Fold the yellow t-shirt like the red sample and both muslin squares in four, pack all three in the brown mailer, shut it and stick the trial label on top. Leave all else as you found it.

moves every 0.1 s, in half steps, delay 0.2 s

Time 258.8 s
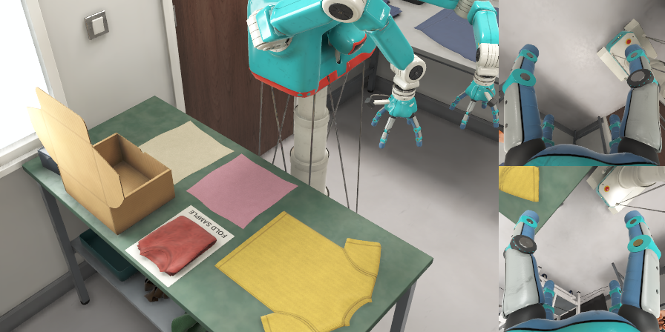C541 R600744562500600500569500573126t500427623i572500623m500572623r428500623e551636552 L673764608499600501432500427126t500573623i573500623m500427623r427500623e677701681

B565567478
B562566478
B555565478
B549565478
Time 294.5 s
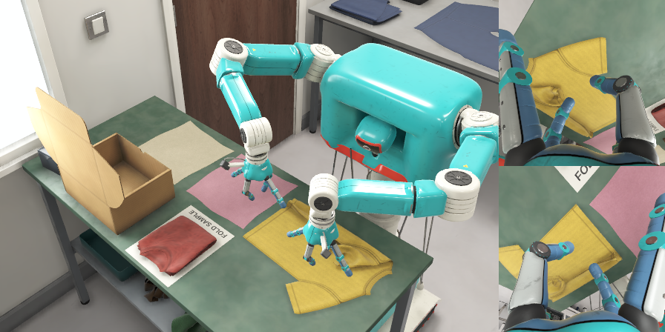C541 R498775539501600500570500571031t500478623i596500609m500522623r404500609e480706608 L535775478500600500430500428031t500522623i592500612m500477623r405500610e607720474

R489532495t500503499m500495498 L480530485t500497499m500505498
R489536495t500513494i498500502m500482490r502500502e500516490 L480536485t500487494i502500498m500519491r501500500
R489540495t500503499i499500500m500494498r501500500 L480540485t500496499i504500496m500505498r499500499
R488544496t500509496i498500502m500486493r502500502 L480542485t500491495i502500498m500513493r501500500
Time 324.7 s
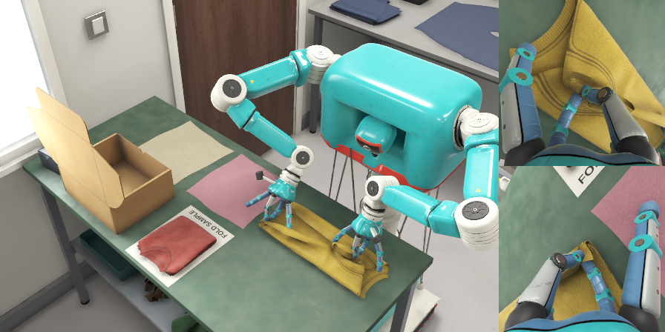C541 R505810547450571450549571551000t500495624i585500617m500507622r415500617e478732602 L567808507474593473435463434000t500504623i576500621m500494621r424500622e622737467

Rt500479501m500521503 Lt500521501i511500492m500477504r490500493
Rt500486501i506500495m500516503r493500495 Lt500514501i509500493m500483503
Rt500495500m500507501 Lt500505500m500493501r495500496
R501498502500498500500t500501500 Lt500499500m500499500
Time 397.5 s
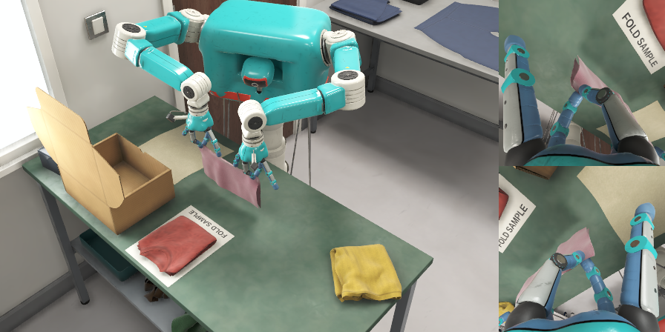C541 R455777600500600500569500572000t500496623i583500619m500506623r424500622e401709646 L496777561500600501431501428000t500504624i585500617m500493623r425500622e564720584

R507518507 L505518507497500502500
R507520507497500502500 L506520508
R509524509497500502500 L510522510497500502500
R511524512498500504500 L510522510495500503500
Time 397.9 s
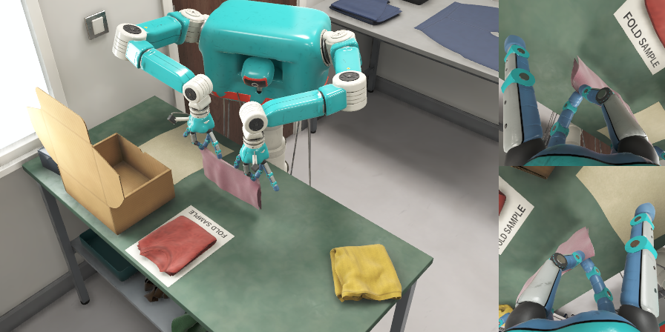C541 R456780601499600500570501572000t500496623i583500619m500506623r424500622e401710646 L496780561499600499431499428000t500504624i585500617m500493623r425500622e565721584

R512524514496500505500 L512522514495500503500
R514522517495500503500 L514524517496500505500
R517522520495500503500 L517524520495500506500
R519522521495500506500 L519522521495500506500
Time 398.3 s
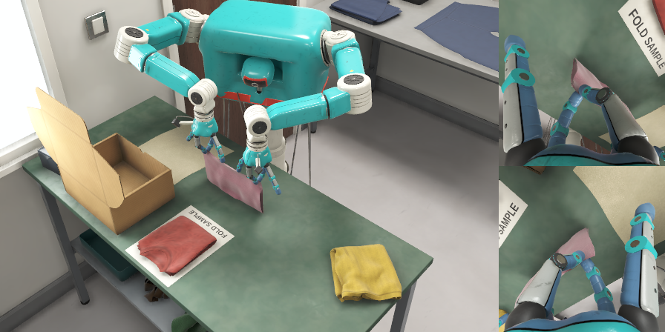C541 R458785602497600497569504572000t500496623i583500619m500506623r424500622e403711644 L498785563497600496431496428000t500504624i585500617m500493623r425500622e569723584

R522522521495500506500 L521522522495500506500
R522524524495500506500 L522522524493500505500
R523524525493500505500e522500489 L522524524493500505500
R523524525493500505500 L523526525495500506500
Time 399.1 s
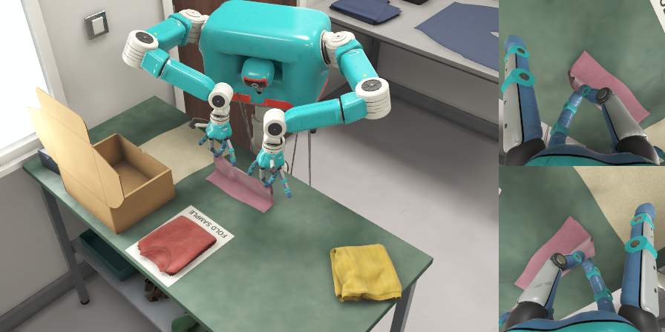C541 R467797611489599489568516571000t500496623i583500619m500506623r424500622e411713640 L507797573489599488432484428000t500504624i585500617m500493623r425500622e583728584

R524522527496500505500 L524524527496502505500
R524520524496502505500 L523520523496500505500
R522520524495500503500 L522520524497500502500
R521518522495500503500 L521518522497500502500
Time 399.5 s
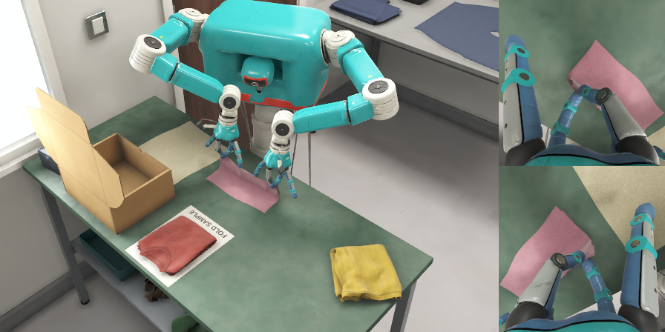C541 R472803617485598486568520571000t500496623i583500619m500506623r424500622e416716637 L512803578486598485432479429000t500503623i585500617m500493623r425500622e589730585

R519516521495500503500 L519516521495500503500
R519514521497500502500 L519514521
R517512520497500502500 L515512518498500504500
R514510517 L513510515
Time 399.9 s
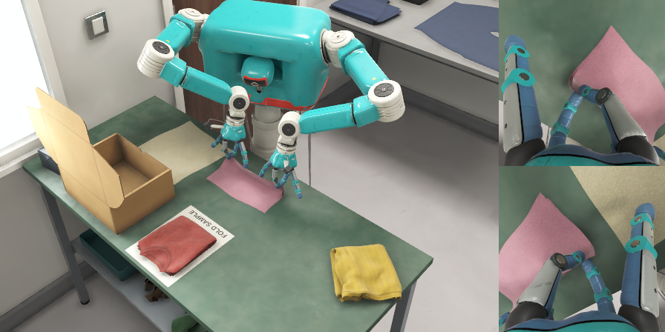C541 R476807621483597483567524570000t500496623i583500619m500506623r424500622e422719635 L516807582483597482433475430000t500503623i585500617m500493623r425500622e593732587

R512510514500500503500 L515510514498500501500
R510508510 L511508512497500502500
R506502508498500501500
R502498503 L502498503
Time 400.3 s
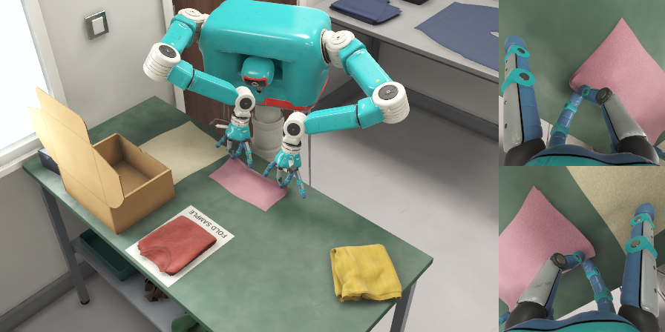C541 R479810625481596481567526569000t500496623i583500619m500506623r424500622e427722633 L520810586482596481434473430000t500503623i585500617m500493623r425500622e597735588

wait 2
Rt500530472i502500498m500460457 Lt500469471m500539459
Rt500520482i504500497m500470472r495500497 Lt500479482i502500498m500530473r495500498
Rt500498495i506500496m500495492r488500493 L501498502t500502495i505500496m500506493r489500494
Rt500482500i512500491m500516500r485500491 Lt500519499i511500491m500485500r484500491
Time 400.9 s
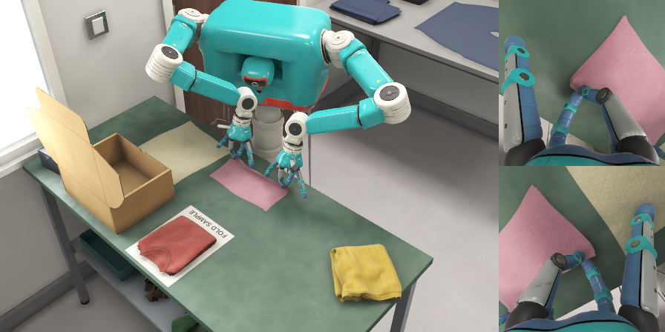C541 R480811625481596481567527569000t500496623i583500619m500506623r424500622e428722633 L520811586481596480434472430000t500503623i585500617m500493623r425500622e598735588

R502496503t500479501i511500492m500520501r485500490 L502496503t500522500i509500493m500481501r488500493
Rt500480502i507500495m500521503r489500492 L502494503502500499500t500521502i507500494m500478503r489500492
R502494503t500492501m500511502 Lt500509501m500489502r493500494
R502492503500498500500i504500497m500504501r496500497 L502494503502500499500t500501501r496500497
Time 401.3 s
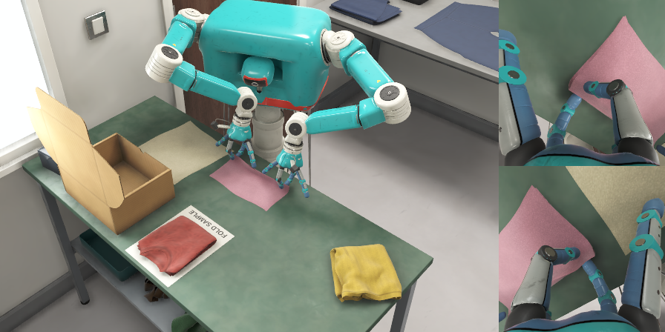C541 R480811625481596481567527569018t500483622i590500614m500515621r411500614e428722633 L521811587481596480434472431018t500517622i593500611m500485621r410500614e598735588

R502484503503494498500 L505484507503496498500t500498500m500501500r497500497
R503476505505492497500t500501500i503500497m500499500 L506474508505492497500m500501500
R505466507507490495500 L506466508507490495500t500499500
R503460505508490497500i502500498 L506460508508490497500e497470500
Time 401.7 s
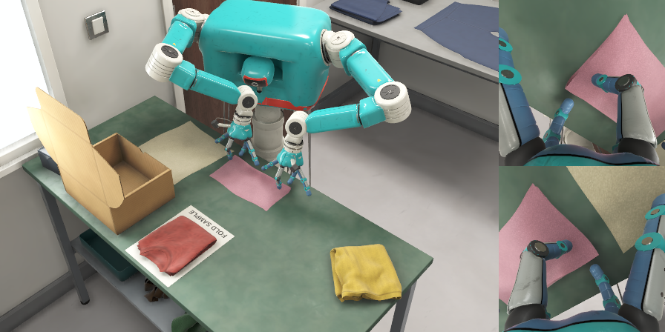C541 R480809626482597481566526571038t500474623i595500610m500526623r404500608e428721633 L521810587482597481434474429038t500526623i596500608m500474623r405500610e598734588

R500458500509484496500 L505458507509484496500
R495460493510478493500i502500498e472470512 L502460506511478495500
R487462482510476493500e466474514 L498460504510476493500
R482462474511474495500 L496462505510474493500
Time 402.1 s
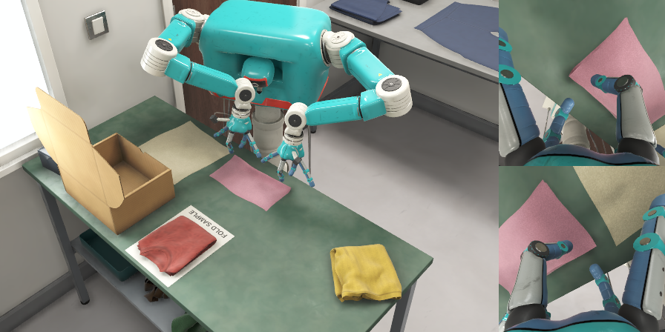C541 R481802627486598486559520578036t500475623i594500611m500525623r404500608e424717635 L522802589487598486441480422036t500525623i596500608m500475623r404500609e598728588

R476464466511474495500 L493464507511474492500
R471464459511476495500i502500498 L493464507511476495500
R468464454510478493500 L493464507511478495500
R467466453508478494500 L494466509508478494500
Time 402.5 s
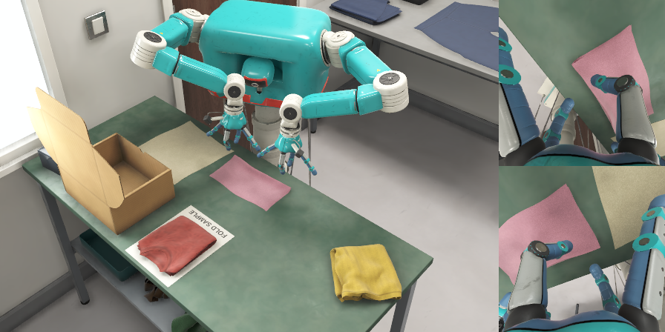C541 R477794621493599491544511589036t500475623i593500612m500525623r404500608e415712638 L522794590494599492456490411036t500525623i596500608m500475623r404500609e594724587

R467468453508478494500i502500498 L491466509508480494500
R470470458508482497500i504500496 L493470507508482494500
R482480474504490499500 L498482504505488497500
R494492492502496499500 L500492503
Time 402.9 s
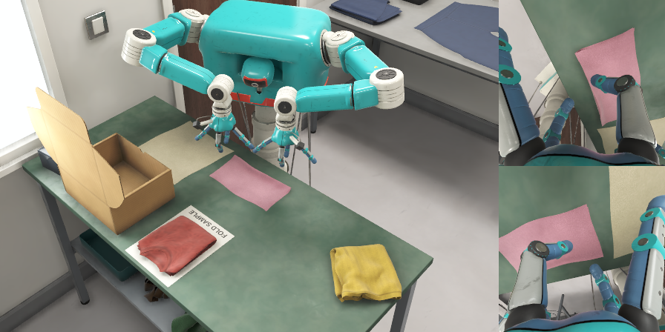C541 R470787611499600498529502596036t500475623i592500612m500525623r404500608e408712641 L520787592499600498471498404036t500525623i596500608m500475623r404500609e591721587

hold
R501498502
R501498502498500501500
Lt500507502i497500503m500493502r503500503
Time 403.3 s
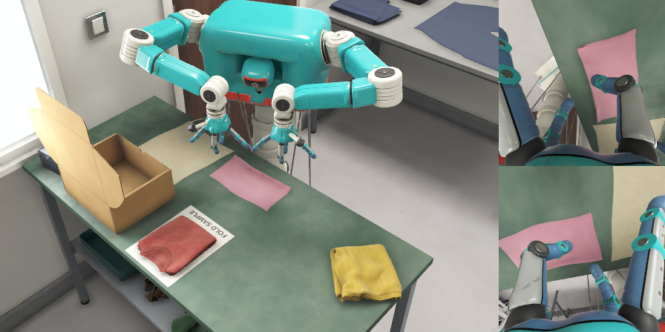C541 R468785607500600500524499597036t500475623i592500612m500525623r404500608e407712642 L520785592501600500476500403036t500525623i596500608m500475623r404500609e590720586

Lt500522504i490500508m500478504r510500508
Lt500535503i482500513m500462503r518500513
Lt500539498i479500512m500459498r521500512
hold
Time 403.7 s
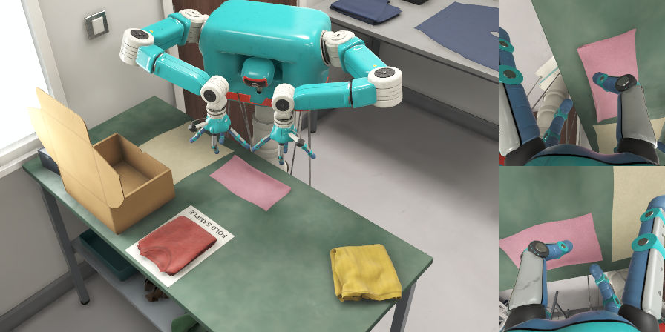C541 R468785607500600500524500597036t500475623i592500612m500525623r404500608e407712642 L520785592500600500476500403049t500532625i594500611m500469625r406500611e590720586

Lt500516496i491500504m500484496r509500504
hold
hold
hold
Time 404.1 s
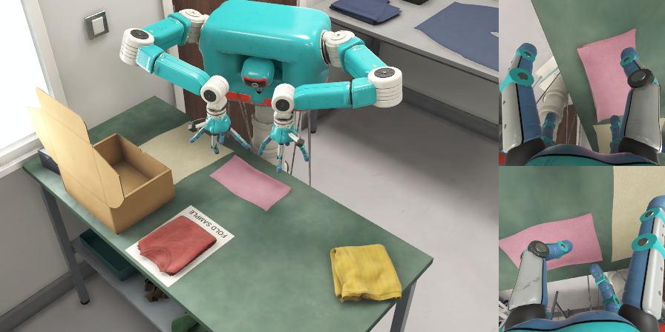C541 R468785607500600500524500597036t500475623i592500612m500525623r404500608e407712642 L520785592501600500476500403126t500570624i574500622m500430624r426500623e590720586

Ri503500497
Rt500493502i501500500m500507502r503500503
Rt500478504i493500504m500522504r511500508
Rt500464503i486500509m500538503r519500513
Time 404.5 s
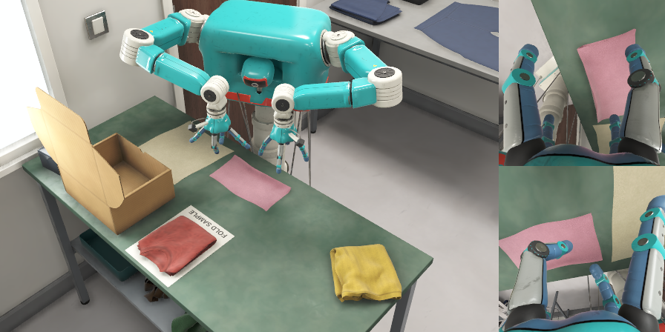C541 R468785607500600500524500597036t500475623i592500612m500525623r404500608e407712642 L520785592500600500476500403126t500573623i573500623m500427623r427500623e590720586

Rt500463499i482500510m500541498r520500512
Rt500472496m500530496r515500508
hold
Rt500493498
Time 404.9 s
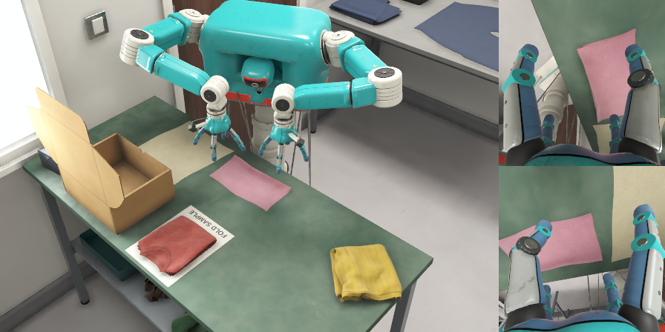C541 R468785607500600500524500597111t500438626i578500621m500562626r421500621e407712642 L520785592500600500476500403126t500573623i573500623m500427623r427500623e590720586

hold
Rt500504500i495500500m500497499r505500500 Lt500495500i495500500m500505500r504500500
R499498498t500512500i488500500m500488500r512500500 L502498503t500488500i488500500m500512500r512500500
R497498495500498500500i488500500r512500500 L502498506t500488500i488500500
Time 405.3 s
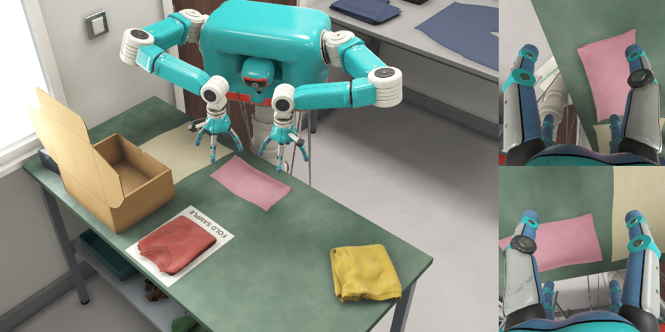C541 R468785607500600500524500597126t500427623i573500623m500572624r427500623e407712642 L520785592500600500476500403126t500573623i573500623m500427623r427500623e590720586

R494498495t500510499i489500499m500490499r511500499 L502498506500498500500t500490500i489500500m500510500r511500500
R493498493500498500500t500506499i489500499m500490499r511500499 L500498507500496500500t500493500i489500500m500510500r510500500
R493500490500496500500t500506500i489500500m500490500r511500500 L500500507t500495500i489500500m500511500r511500500
R495500489t500505500i488500500m500488500r512500500 L499500508500498500500t500495500i489500500m500510500r511500500
